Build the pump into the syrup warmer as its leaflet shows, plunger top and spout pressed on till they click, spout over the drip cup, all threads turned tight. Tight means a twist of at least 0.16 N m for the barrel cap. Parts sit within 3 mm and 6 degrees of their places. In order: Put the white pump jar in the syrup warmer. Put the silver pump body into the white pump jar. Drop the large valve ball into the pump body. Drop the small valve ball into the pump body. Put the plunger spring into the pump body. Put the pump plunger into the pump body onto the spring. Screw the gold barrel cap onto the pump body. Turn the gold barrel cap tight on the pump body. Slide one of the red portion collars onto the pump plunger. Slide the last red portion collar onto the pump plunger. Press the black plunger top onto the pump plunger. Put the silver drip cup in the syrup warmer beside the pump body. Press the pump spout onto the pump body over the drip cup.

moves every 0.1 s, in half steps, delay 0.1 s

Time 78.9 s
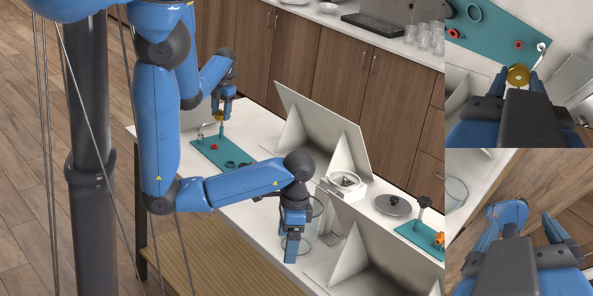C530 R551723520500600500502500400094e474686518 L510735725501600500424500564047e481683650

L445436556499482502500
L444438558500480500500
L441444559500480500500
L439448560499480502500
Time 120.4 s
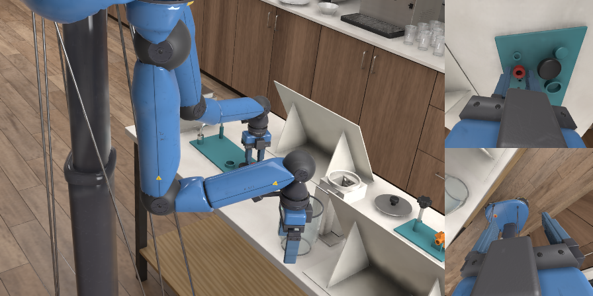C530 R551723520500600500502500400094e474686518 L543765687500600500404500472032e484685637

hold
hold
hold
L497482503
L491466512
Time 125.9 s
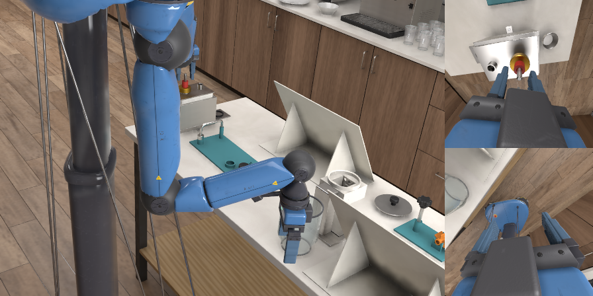C530 R551723520500600500502500400094e474686518 L475718766500600500404500472051e473663687

L542514433
L551526421
L554532418
L553534417
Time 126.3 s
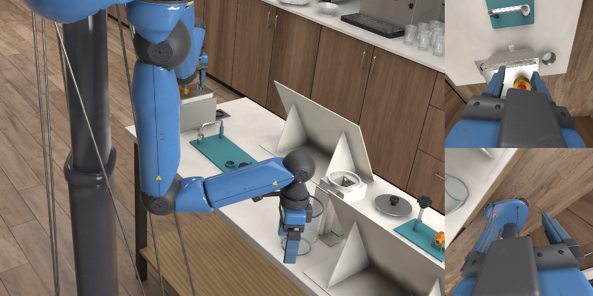C530 R551723520500600500502500400094e474686518 L487723748500600500404500472056e477675670

L550536418
L552536419
L552534419
L553534417
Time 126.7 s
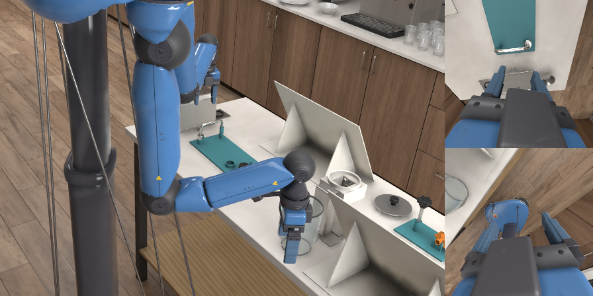C530 R551723520500600500502500400094e474686518 L498730730500600500404500472056e478682653

L553534417
L552534419
L552534419
L553534417
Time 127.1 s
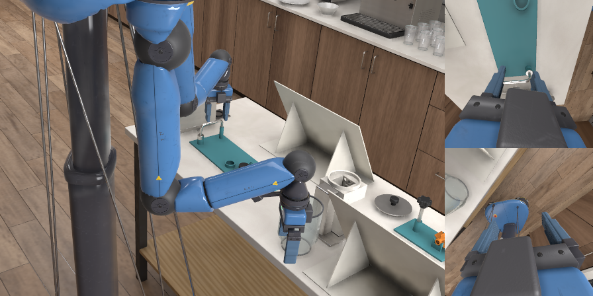C530 R551723520500600500502500400094e474686518 L509737714500600500404500472056e478685642

L552534419
L552534419
L553534417
L552534419
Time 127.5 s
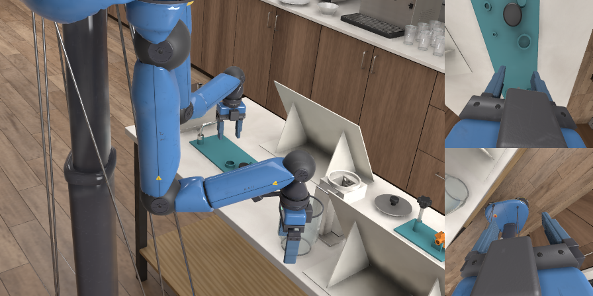C530 R551723520500600500502500400094e474686518 L522746693500600500404500472056e474686629

L550532423
L546528430
L536522445
L523516462
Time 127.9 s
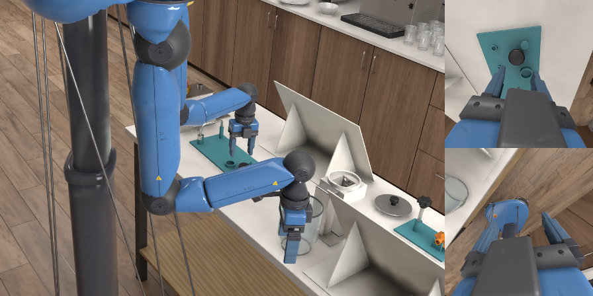C530 R551723520500600500502500400094e474686518 L531752679500600500404500472056e472686626

L513508483
L504502495
hold
hold
L500512504
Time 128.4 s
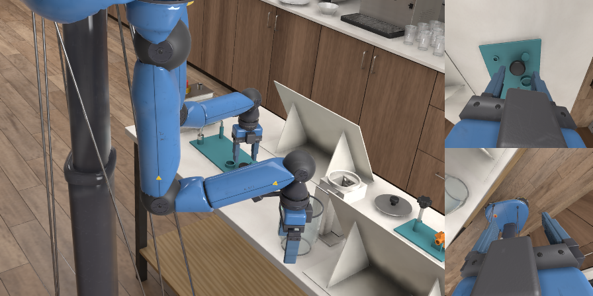C530 R551723520500600500502500400094e474686518 L533753675500600500404500472056e471686626

L502524505
L503530503
L499532502
L499530502
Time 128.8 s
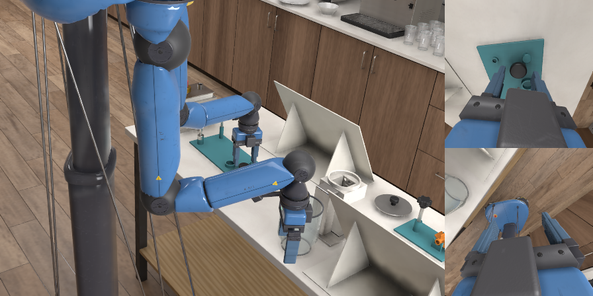C530 R551723520500600500502500400094e474686518 L533759676500600500404500472056e472686627

L500522500
L501510498
L500502500
hold
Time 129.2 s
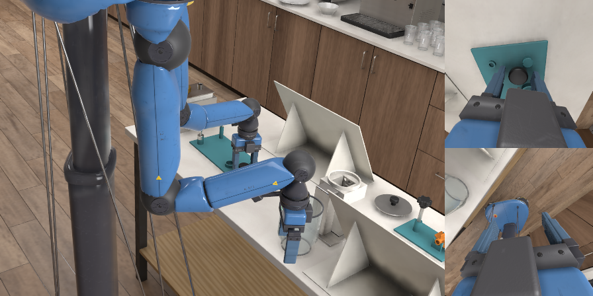C530 R551723520500600500502500400094e474686518 L533763676500600500404500472056e473686627

L500500500500502500460
L500500500500502500460
L500498500500500500460
L500498500500500500460
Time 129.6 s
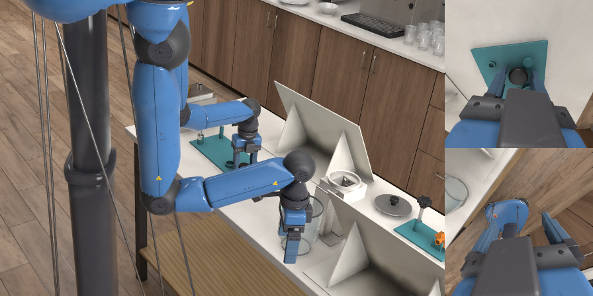C530 R551723520500600500502500400094e474686518 L533763676500600500404500472043e473686627

L498500499500500500461
hold
hold
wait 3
L498482506
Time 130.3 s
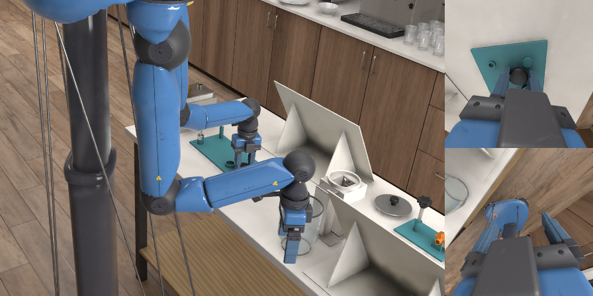C530 R551723520500600500502500400094e474686518 L533763676500600500404500472037e473686627

L493466512500498500500
L481460527500492500500
L470458544500486500500
L463456559500478500500
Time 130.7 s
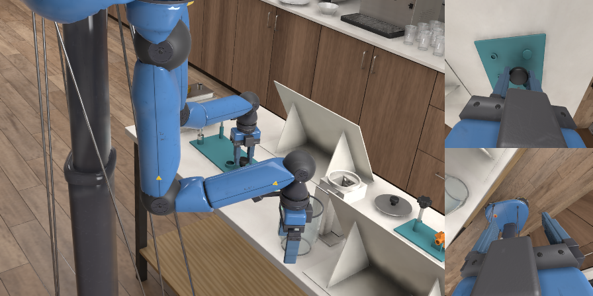C530 R551723520500600500502500400094e474686518 L530756681501600500405500468037e472686627

L458456567499470502500
L455454573499468502500
L451452578501468503500
L448452581501468503500
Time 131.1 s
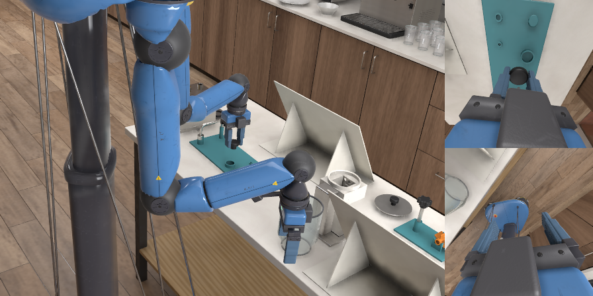C530 R551723520500600500502500400094e474686518 L521745696501600499415500448037e475686632

L448452581500470500500
L451452580500470500500
L451452580501470503500
L448452581501470503500
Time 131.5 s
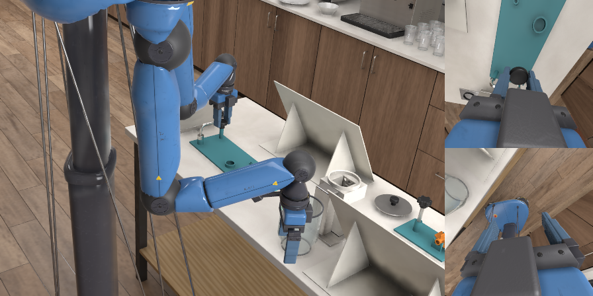C530 R551723520500600500502500400094e474686518 L510735714501600499429500429037e478684643

L448450581500470500500
L451450580500470500500
L451452580499468502500
L449452579499468502500
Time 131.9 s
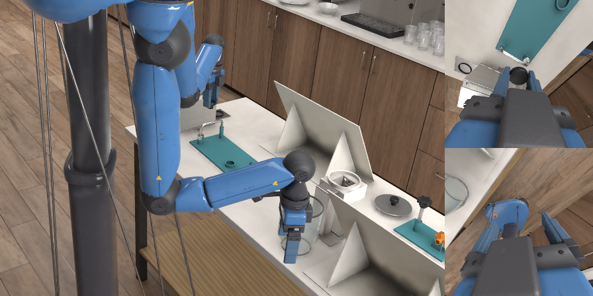C530 R551723520500600500502500400094e474686518 L498724732500600499448500415037e479680659

L449452579502470501500
L449452579502470501500
L451450578500470500500
L452452576500472500500
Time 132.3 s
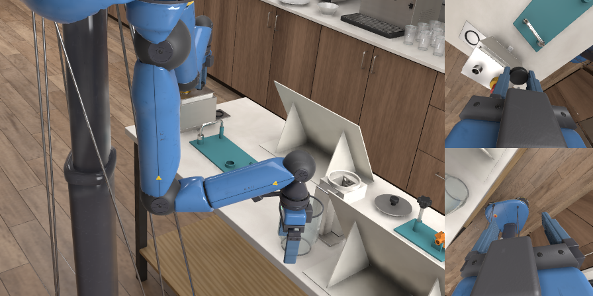C530 R551723520500600500502500400094e474686518 L488715748500600499467500406037e478674671

L454456570502474501500
L467466554502480501500
L478478535502486501500
L489488517
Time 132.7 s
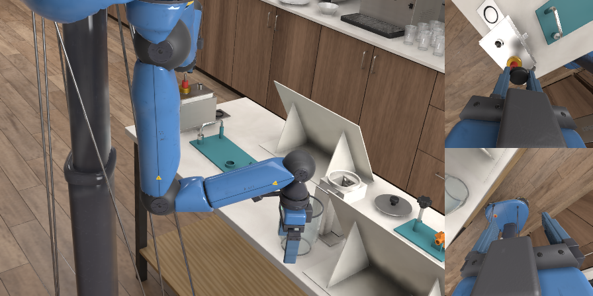C530 R551723520500600500502500400094e474686518 L478705764500600499487499401037e474663687

L496494505500498500500
hold
hold
L494510500
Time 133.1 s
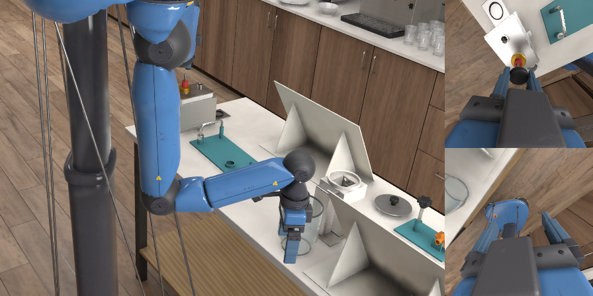C530 R551723520500600500502500400094e474686518 L477704765500600500489500401037e474662687

L485520499
L487520500
L496518500
L498516499
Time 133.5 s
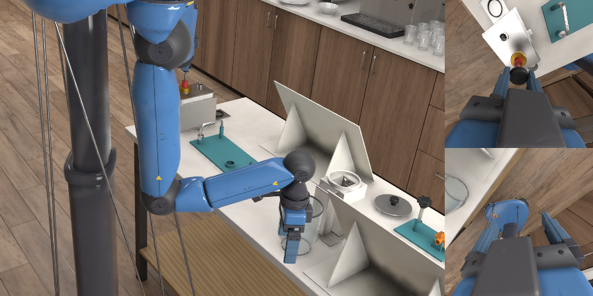C530 R551723520500600500502500400094e474686518 L475707765500600500489500401037e473663687

L500516500
L500516500
L500516500
L498518499
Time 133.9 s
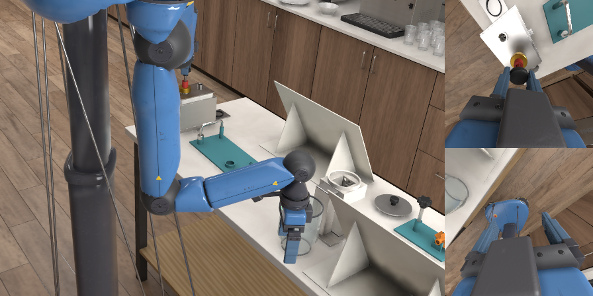C530 R551723520500600500502500400094e474686518 L475711765500600499489500401037e473663686

L498520499
hold
L500520500
hold
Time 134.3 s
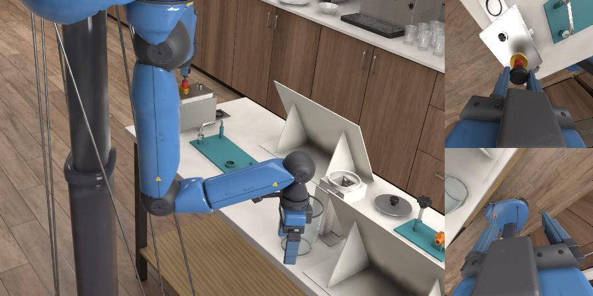C530 R551723519500600500502500400094e474686518 L475712765500600500489500401037e473663686

hold
L500510500
L500502500500500500515
L500500500
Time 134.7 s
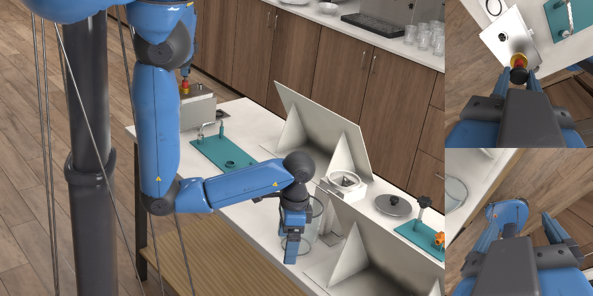C530 R551723520500600500502500400094e474686518 L475712765500600500489500401037e473663686

hold
hold
L500494500
L500480500
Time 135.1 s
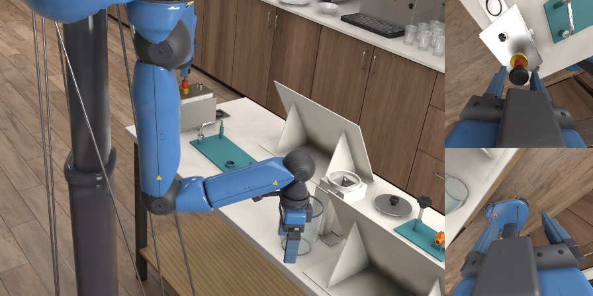C530 R551723520500600500502500400094e474686518 L475712765500600500489500401052e473664686

L498468499500500500522
L489470500500496500500
L478482500500492500500
L467506496500482500500
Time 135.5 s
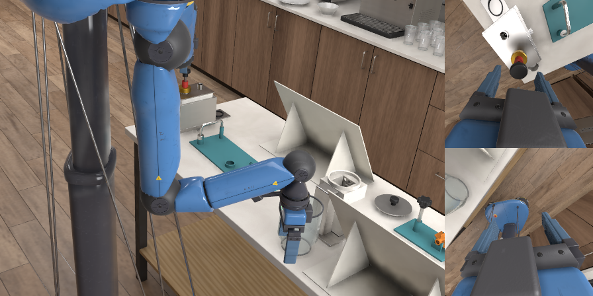C530 R551723520500600500502500400094e474686518 L474707765500600500490500400074e472663687

L457528495500470500500
L452544491500466500500
L454554487500466500500
L459562478500466500500
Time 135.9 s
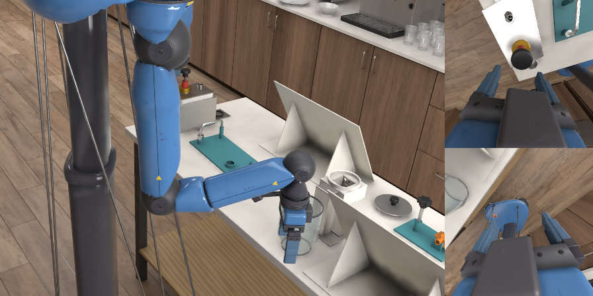C530 R551723520500600500502500400094e474686518 L465712764500600500510500401074e469664685

L464566471500464500500
L468570465500464500500
L477576459499466502500
L483582453499466502500
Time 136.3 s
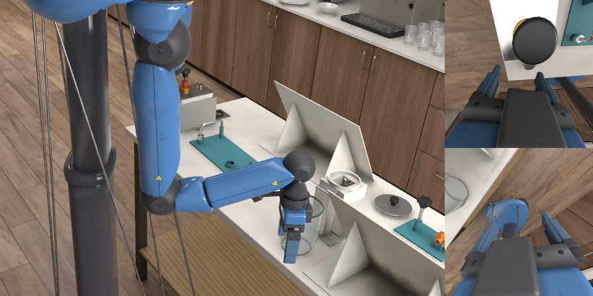C530 R551723520500600500502500400094e474686518 L457727758501600500537500407074e465669679

L488582453500466500500
L492574459500472500500
L495564468500480500500
L497552480502488501500
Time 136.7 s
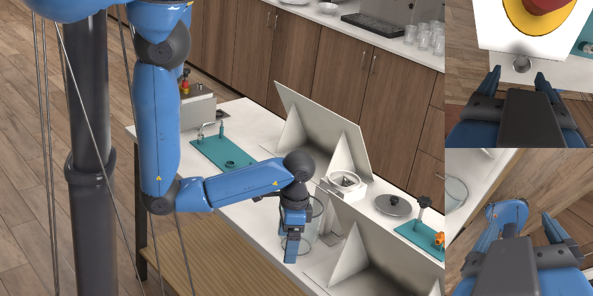C530 R551723520500600500502500400094e474686518 L454745748500600499559499419074e465674670

L500540489
L500520496
hold
hold
